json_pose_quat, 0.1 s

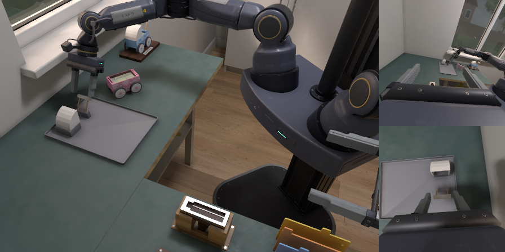R 657 -390 94, 36 31 -88, 65 -76 0, 56. L 386 329 359, 57 -82 -7, -81 -57 15, 110. Camera 721 499 724, -34 -64 -69, -89 45 3
{"right": {"position": [0.657, -0.390, 0.094], "rotation": [0.086, -0.909, -0.339, -0.228], "gripper": 0.056}, "left": {"position": [0.386, 0.329, 0.359], "rotation": [0.361, 0.671, -0.291, 0.578], "gripper": 0.110}}

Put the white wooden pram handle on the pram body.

{"right": {"position": [0.657, -0.389, 0.075], "rotation": [0.085, -0.910, -0.335, -0.229]}, "left": {"rotation": [0.360, 0.672, -0.290, 0.579]}}
